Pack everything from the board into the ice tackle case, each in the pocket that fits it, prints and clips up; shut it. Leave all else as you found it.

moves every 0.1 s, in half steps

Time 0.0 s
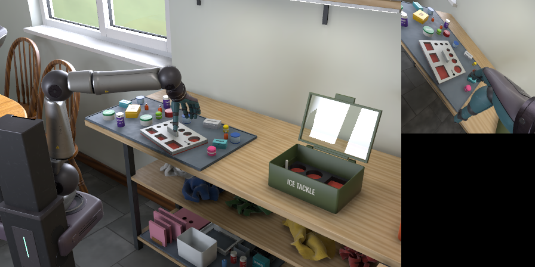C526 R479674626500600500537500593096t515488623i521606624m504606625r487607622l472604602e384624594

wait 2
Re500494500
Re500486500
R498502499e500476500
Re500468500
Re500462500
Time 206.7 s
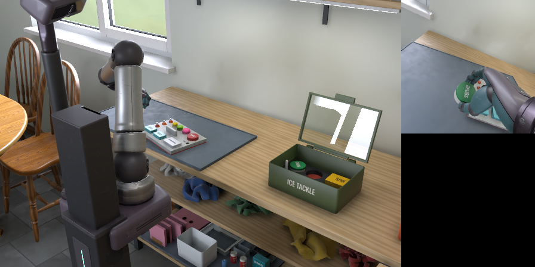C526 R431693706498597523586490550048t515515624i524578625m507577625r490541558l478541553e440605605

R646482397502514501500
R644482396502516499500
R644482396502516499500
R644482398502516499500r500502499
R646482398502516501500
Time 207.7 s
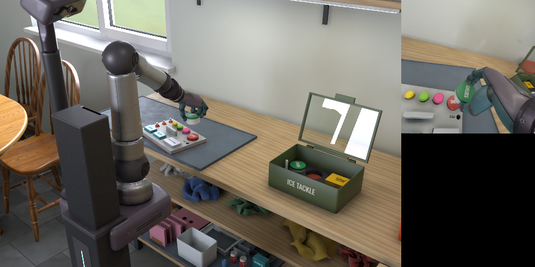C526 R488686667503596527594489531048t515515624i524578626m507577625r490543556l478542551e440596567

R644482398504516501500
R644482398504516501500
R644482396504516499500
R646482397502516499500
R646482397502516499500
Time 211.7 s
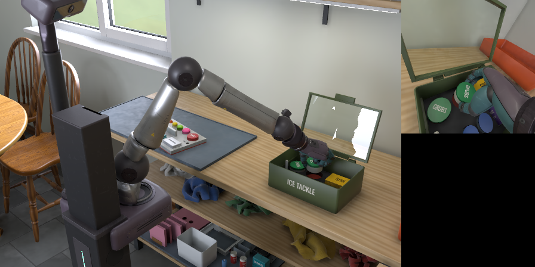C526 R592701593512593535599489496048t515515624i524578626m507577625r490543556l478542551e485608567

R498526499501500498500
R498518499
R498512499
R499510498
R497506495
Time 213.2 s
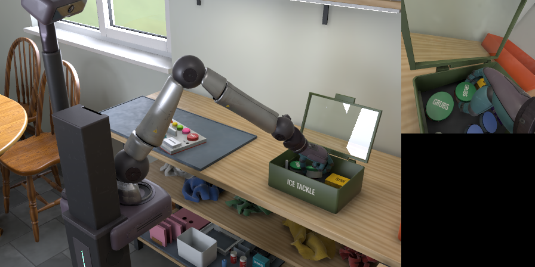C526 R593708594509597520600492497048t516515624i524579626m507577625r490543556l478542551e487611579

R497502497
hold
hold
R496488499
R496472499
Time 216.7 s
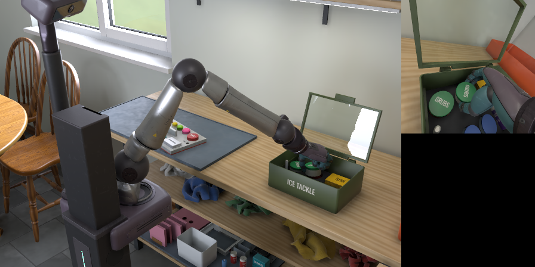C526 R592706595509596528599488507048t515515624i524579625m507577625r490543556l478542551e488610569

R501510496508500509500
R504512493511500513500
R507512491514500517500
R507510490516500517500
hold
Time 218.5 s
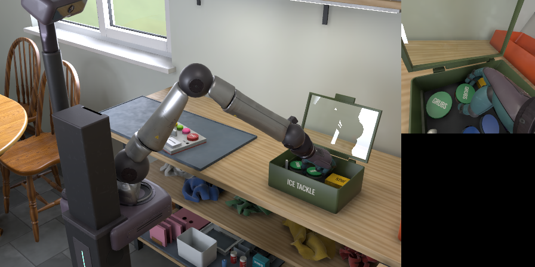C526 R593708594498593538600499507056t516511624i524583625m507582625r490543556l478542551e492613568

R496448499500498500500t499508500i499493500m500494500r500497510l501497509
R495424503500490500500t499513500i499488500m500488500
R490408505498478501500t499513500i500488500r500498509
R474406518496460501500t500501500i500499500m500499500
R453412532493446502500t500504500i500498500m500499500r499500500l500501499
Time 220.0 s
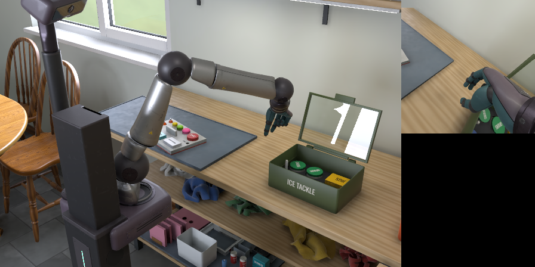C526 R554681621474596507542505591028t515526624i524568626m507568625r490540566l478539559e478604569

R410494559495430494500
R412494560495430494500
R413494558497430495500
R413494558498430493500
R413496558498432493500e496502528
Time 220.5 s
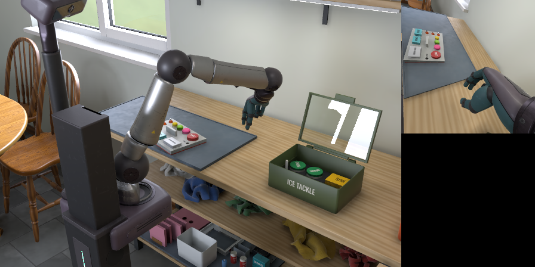C526 R536680633478597492493507599028t515525624i524568626m507568625r490540566l478539559e477604572

R413494558498432493500
R413494556498430493500
R413494556500430494500
R411496556502430492500
R411496556502430492500
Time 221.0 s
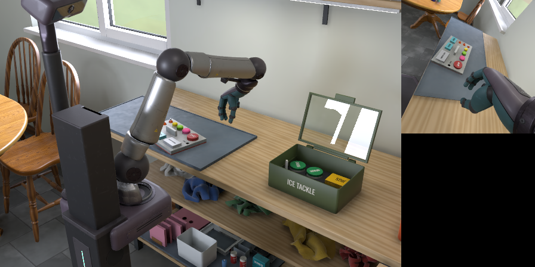C526 R519679645491598483446510584028t515525624i524568626m507568625r490540566l478539559e476605578

R411494556502432492500
R411494556502430492500
R411494556504432495500
R409494555506430495500
R407494554506432495500
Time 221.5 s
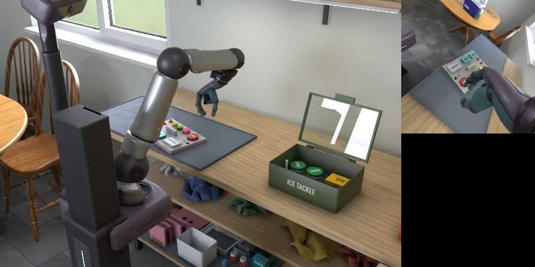C526 R501678657504599484413512548028t515525624i524568626m507568625r490540566l478539559e476606585

R405496556506430495500
R401498561506430495500
R399500562507430496500
R399508562507432496500
R404516558509432496500
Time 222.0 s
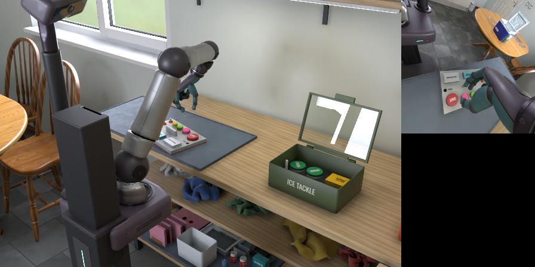C526 R481679671514599493401514501028t515525624i524568626m507568625r490540566l478539559e476609595

R412530554509432498500
R422544546508432500500
R438562536508434500500
R450574527506440500500
R468576516506450500500
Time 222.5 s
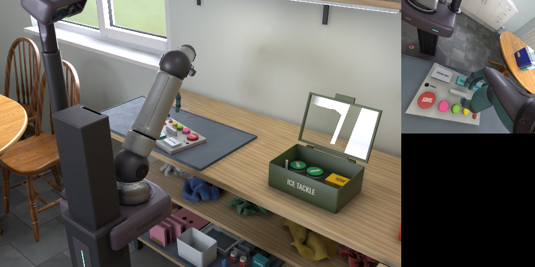C526 R466688681515599506412516456028t515525624i524568626m507568625r490540566l478539559e476616608

R481570507504462501500
R494554500504478501500
R499536498
R499520498
hold
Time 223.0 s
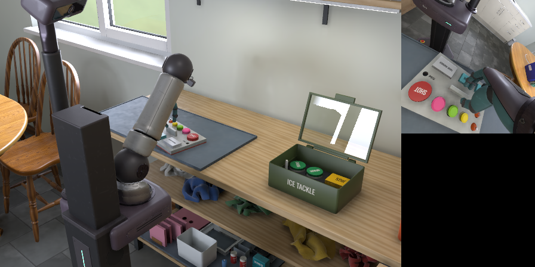C526 R463700683514599510421517442028t515525624i524568626m507568625r490540566l478539559e478619612

hold
hold
R501498496
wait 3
R503498497
hold
hold
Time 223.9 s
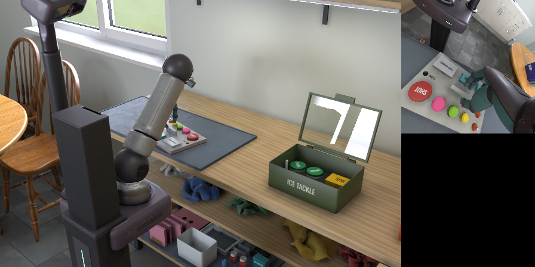C526 R464700682514599510420517442028t515525624i524568626m507568625r490540566l478539559e478619612

R501498496
hold
hold
R504482493500508500500
R512466487500520500500
R535448464501538498500
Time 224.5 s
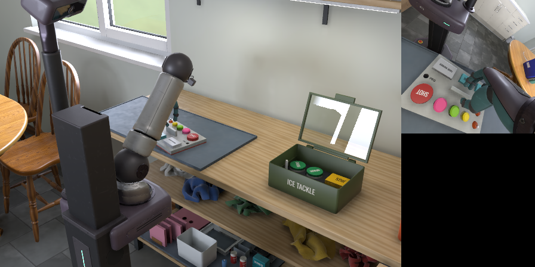C526 R465697681514599509417517447028t515525624i524568626m507568625r490540566l478539559e478618611

R563444441501552498500
R591450416500562500500
R608462400500564500500
R614476393500564500500
R612484395500564500500
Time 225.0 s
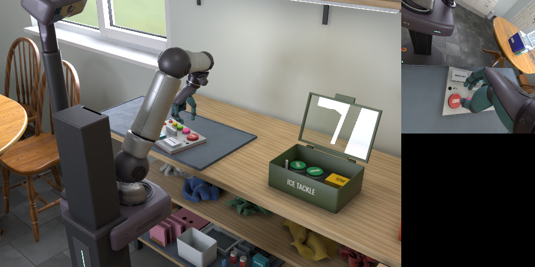C526 R482689666518598503403518482028t515525624i524568626m507568625r490540566l478539559e477608592

R605488401500566500500
R602490407500568500500
R596492411501568498500
R593492415501568498500
R591492416499568498500
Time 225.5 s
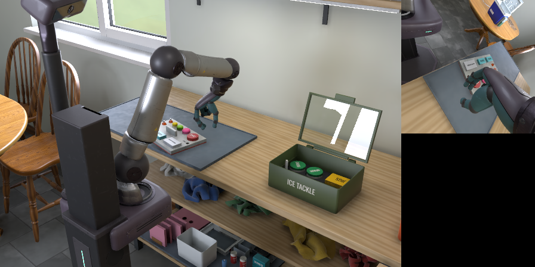C526 R505687645517598494408518534028t515525624i524568626m507568625r490540566l478539559e472603578

R590492418498570499500
R588492419498570499500
R587492421500570500500
R587492421501570498500
R587492421501570498500
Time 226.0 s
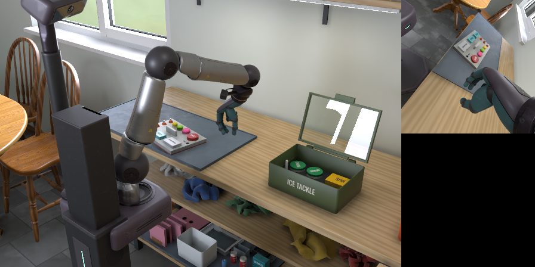C526 R521686630513598487432518571028t515525624i524568626m507568625r490540566l478539559e469601571

R585492421499570498500
R585492421498570499500
R585492421498570499500
R588494419500570500500
R588492419501568498500
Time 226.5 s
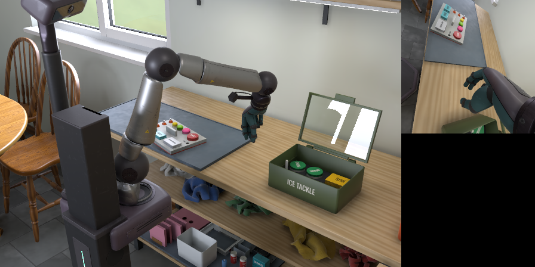C526 R539684613504598481475519595028t515525624i524568626m507568625r490540566l478539559e469601568

R588492419501568498500
R590492418498570499500
R591492414498570499500
R594492411498570499500
R597492409498568499500
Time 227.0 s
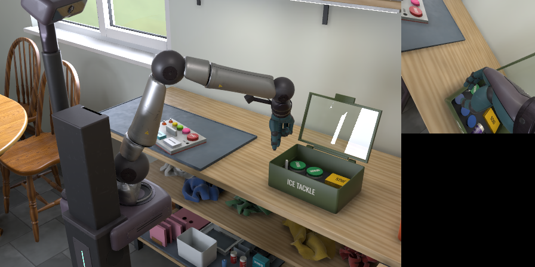C526 R558683596495598481524520595028t515525624i524568626m507568625r490540566l478539559e474603566

R602492405498566499500
R608494400498566499500
R613498395499564498500
R612504395499560498500
R600514406501558498500
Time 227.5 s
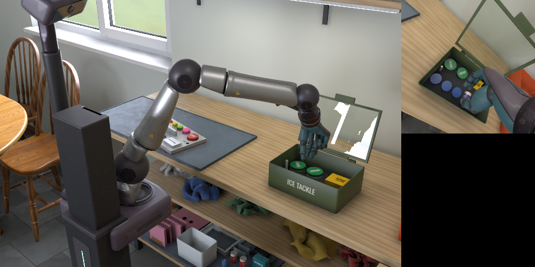C526 R582682573486598485567521571028t515525624i524568626m507568625r490540566l478539559e486609564

R583524420500554500500
R558536442500548500500
R538540463498540499500
R518538482499526498500
R506530493499516498500
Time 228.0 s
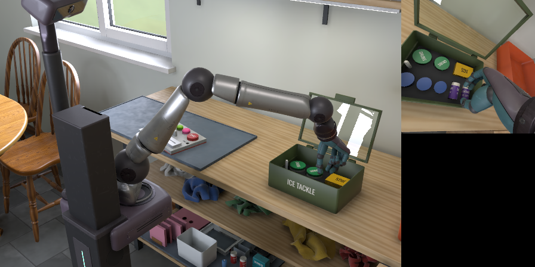C526 R593690564482598490585521548028t515525624i524568626m507568625r490540566l478539559e495615564

R499518498
hold
hold
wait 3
R496498501
R495498503
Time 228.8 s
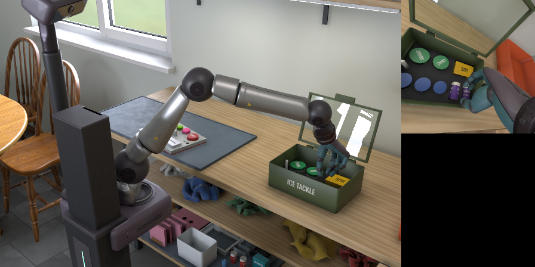C526 R593692564482598490586521546028t515525624i524568626m507568625r490540566l478539559e495615564

hold
hold
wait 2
Rt509504500i501509501m500503501r500500501
R496498499t536521494i502526500m500522505r500498510l501499503
Rt550540480i502552489m500544502r497519544l498504523
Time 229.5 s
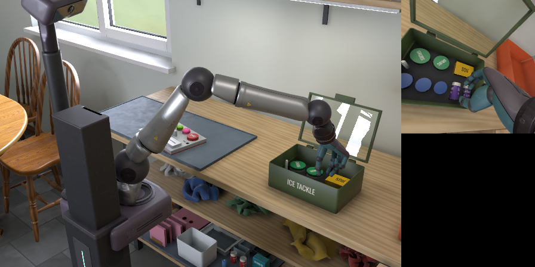C526 R593692564482598490586521546029t520527624i524573626m507570626r490540566l478539559e494615564

Rt542556464i502559477m498572483r493567551l490535544
Rt509561455i501544477m498564473r493601523l483572531
Rt491545464r495584494l485576507
Rt491521483i500509492m499509492l487549487
Rt494505498i497497503m499497502l497518488
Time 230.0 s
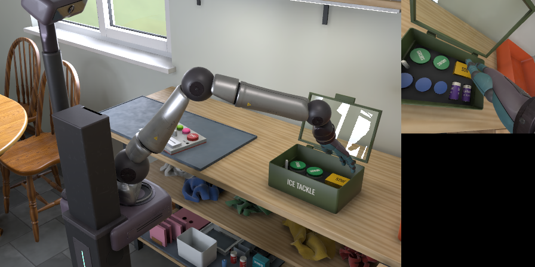C526 R593692564482598490586521546029t561600576i527638603m505652605r483635607l463610597e494615564

Rt497488509i491471520m499468518r500489507l499503497
Rt489474513i490436527m500419511r503440516l503471513
Rt479460509i494418517m502401474r506407488l512432503
Rt468453497i499436504m502428452r507418456l515425475
Rt475467495m502471456r504458449l510450459
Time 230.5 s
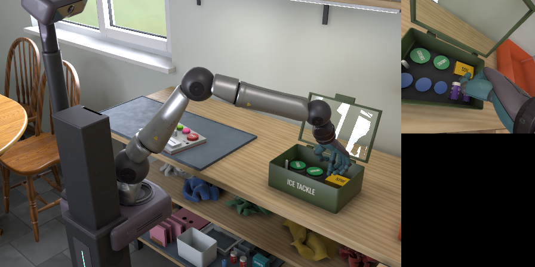C526 R593692564482598490586521546000t538565587i517559628m505548593r489549597l472554595e494615564

Rt483480494i501490497m501496482l505485467
Rt494494498i500496499m500499495l504499486
Rt498497498r500500497l502500495
R498512501t498498499i500499500
R498530501t498498499i500499500
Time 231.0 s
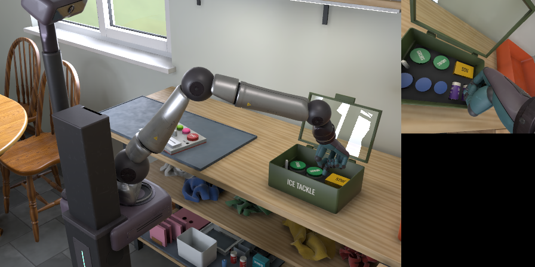C526 R593692564482598490586520546000t522545581i517548625m506544574r490540567l478538560e494615564

R495550503
R495558503
R496554501
R498544501
R498532501
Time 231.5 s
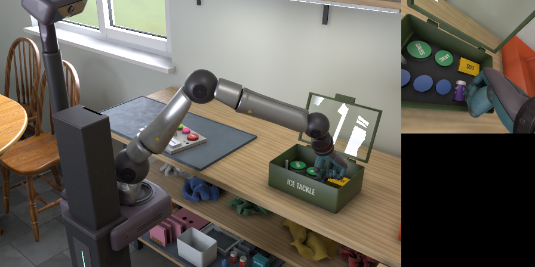C526 R592703564482598490586521546000t521544580i517548624m506544574r490540566l478538560e497617564

R496522501
R493512502
R491504504
R490498507
R489498509
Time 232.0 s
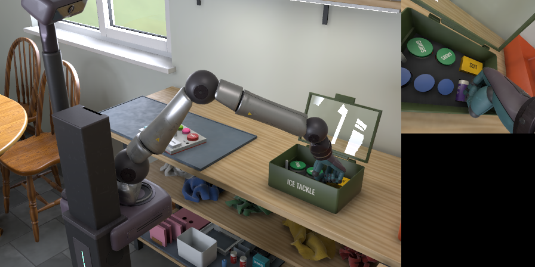C526 R592706565482598490586521546000t521544580i517547624m506544574r490540566l478538560e497617564

R489500509
R488500507
R488500507
R488502507
R490504507
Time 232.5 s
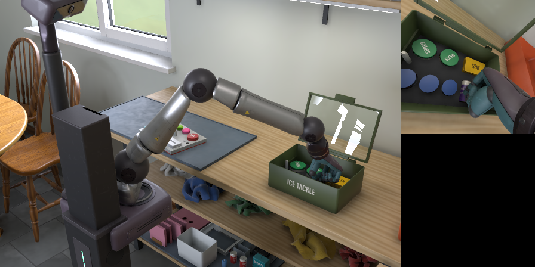C526 R590706567482598490586521546000t521544580i517548624m506544574r490540566l478538560e496616565

R490504507
R492502506
R493500504
R493496502
R493490502
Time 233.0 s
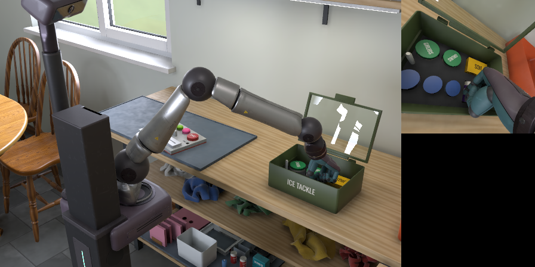C526 R588707568482598490586521546000t521544580i517548624m506544574r490540566l478538560e495616565

R493480502
R495470503
R496466501
R498466499
R496476499
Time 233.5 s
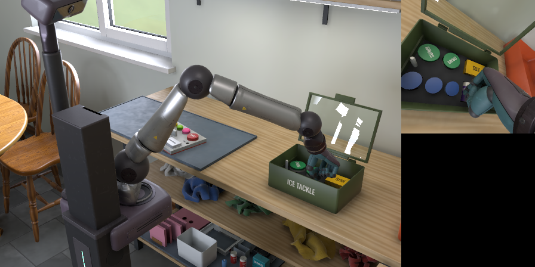C526 R588702569482598490586521546000t521544580i517548624m506544574r490540566l478538560e493614566

hold
hold
hold
R516506488
R532514476
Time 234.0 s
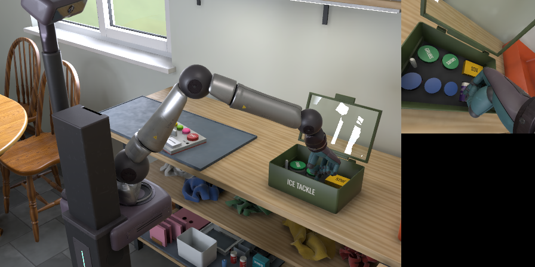C526 R588700568482598490586520546000t521544580i517548624m506544574r490540566l478538560e493614566

R536526471
R528530477
R512526489
R502520499
R495510503
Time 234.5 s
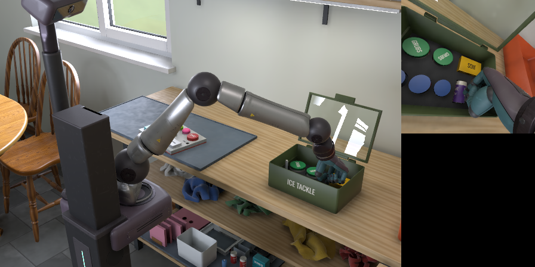C526 R594706564482598490586520546000t521544580i517547624m506544574r490540566l478538560e499619563

R490504505
R486504506
R485504508
R485506508i500502501
R485506508
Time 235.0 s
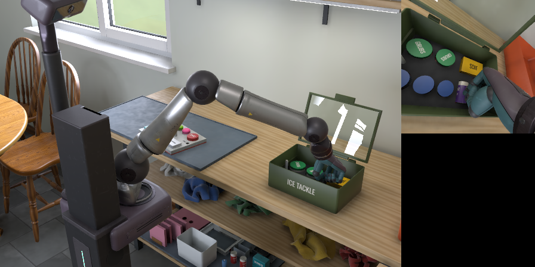C526 R592706566482598490586520546000t521544580i518545624m506544574r490540566l478538560e497618564

R487506509i499504501
R487508509i499505502
R487508509i499504501
R487510509
R488510507i499505502
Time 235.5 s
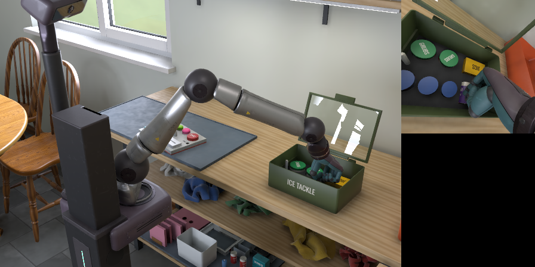C526 R591706567482598490586520546000t521544580i518545623m506544574r490540566l478538560e496617565

R488508505i499504502
R491498504i499503501
R493492504
R495482503i499505502
R496474501i500503501
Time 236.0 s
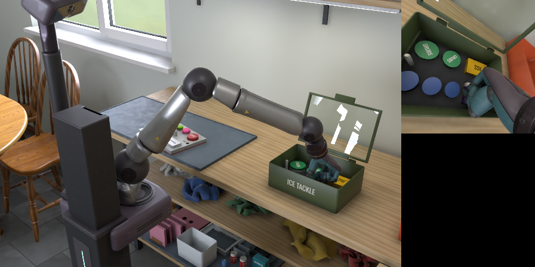C526 R589706569482598490586521546000t521544580i517549625m506544574r490540566l478538560e495616565

R496472499i500501500
R496476499
hold
R498492499i500498500
R498496499
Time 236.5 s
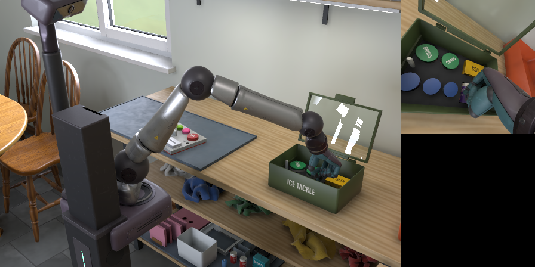C526 R589703568482598490586520546000t521544580i517547624m506544574r490540566l478538560e494615565

hold
Ri500501500
hold
R496488501500496500500
R493470502500488500500i500499500
R482450513500474500500i500498500e484488499
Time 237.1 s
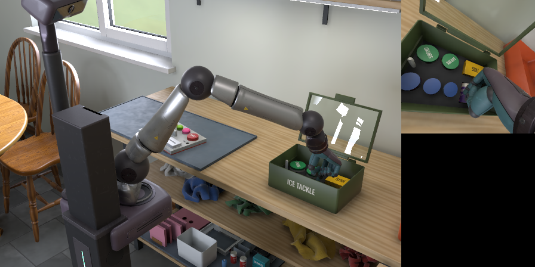C526 R589701569482598490585521548000t521544580i517548624m506544574r490540566l478538560e494615565

R464434529500458500500
R441432552500446500500i500501500
R419440572500436500500
R400456588502432501500i500502501
R386472598502432501500
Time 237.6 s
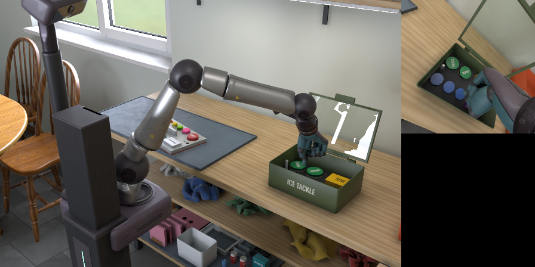C526 R578689579487598484562521576000t521544580i518546624m506544574r490540566l478538560e485609565

R383486602502432501500
R386494598502432501500
R392498592502430501500
R398500587502430501500
R403500584502430501500
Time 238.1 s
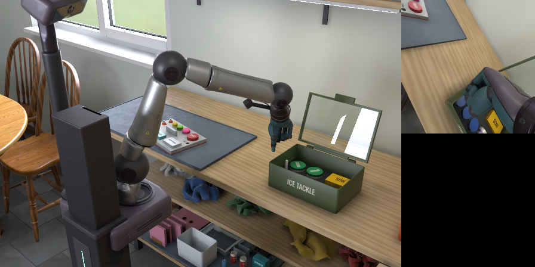C526 R555688599497598481518520596000t521544580i518547624m506544574r490540566l478538560e474603567

R406500581500430500500
R406500579500430500500
R407500577499430502500
R409498576501432502500
R409500576501430502500
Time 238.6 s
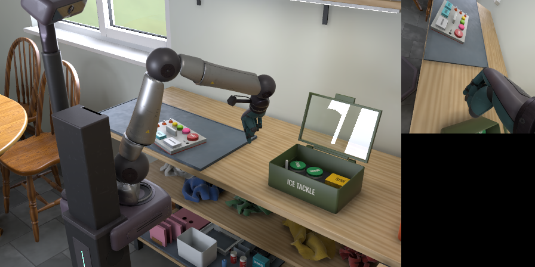C526 R537688616506598481470520593000t521544580i518547624m506544574r490540566l478538560e470601569

R412498575502430501500
R411498576502430501500
R412498575501430502500
R410500574501430502500
R410500574499430502500
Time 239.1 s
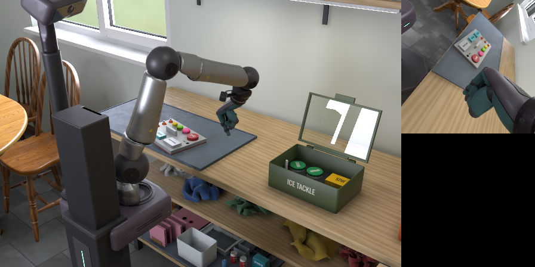C526 R519688632514598487428519567000t521544580i518547624m506544574r490540566l478538560e470602572

R409500576500432500500
R409500578500432500500
R408498580502432501500
R404498581501430502500
R401500582501430502500
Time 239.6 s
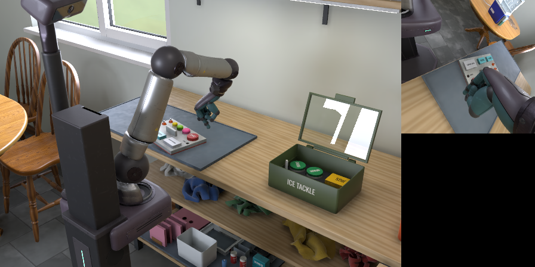C526 R501688649518598495405518524000t521544580i518547624m506544574r490540566l478538560e473604579

R398500585499430502500
R392500592499434502500
R387504596500436500500
R384510600502438501500
R392520594502440501500
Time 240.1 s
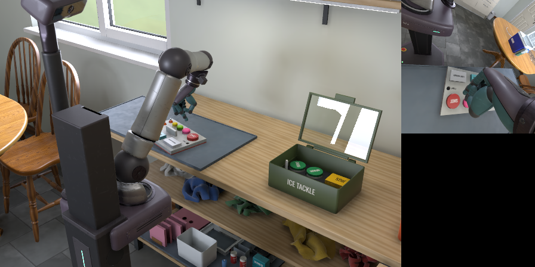C526 R481688667517598503403518481000t521544580i518547624m506544574r490540566l478538560e477610595

R406530581499444502500
R428538561499448502500
R452544538500456500500
R474544519502466501500
R488536507
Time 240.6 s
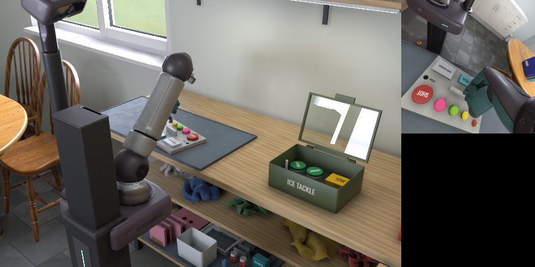C526 R464696682515599509417517447000t521544580i518547624m506544574r490540566l478538560e478619611

R496524501
R501512498
R501504498
hold
hold
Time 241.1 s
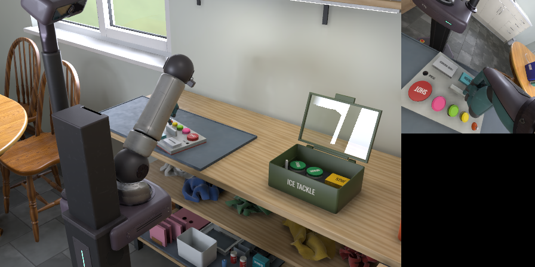C526 R463700683514599510420517442000t521544580i518547624m506544574r490540566l478538560e479620612

hold
hold
R501498496
R504498495
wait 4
Rt500501502i499504501m500500501
Rt499499517i499518504m500501511
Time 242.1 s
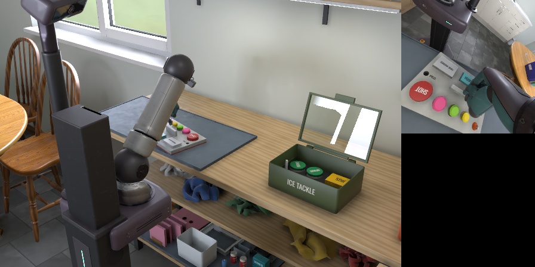C526 R464700683514599510420517442000t521544581i517548625m506543575r490540566l478538560e479620612

Rt497481538i500537504m499513533
Rt495458541i505551500m499544547
Rt495447526i505544497m500558539l501501500
Rt497462508i506528495m501545518
Rt499480499i503514496m501524502
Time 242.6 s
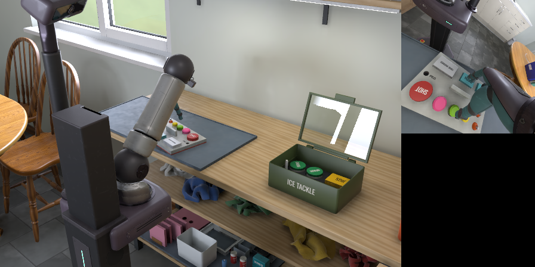C526 R464700683514599510420517442087t515496625i522600626m505596626r490540566l479539560e479620612

Rt500492498i502506498m501511499
Rt500496499
hold
Rm500501500
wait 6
Rt500505501i500499500m500497500
Rt500516501i500489500m500487500
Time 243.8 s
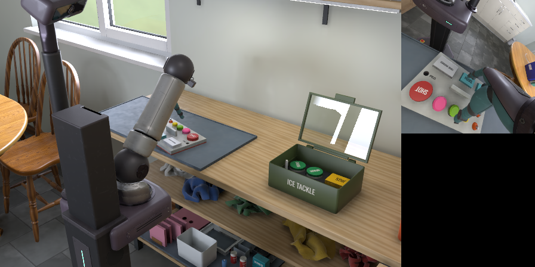C526 R464700683514599510420517442096t515489623i523602626m506606625r490540566l479539560e479620612

Rt500516501
Rt500513500m500487500
Rt500512500i501492499m500488500
Rt500514500i500489500m500488500
Rt500514500i500488500m500488500
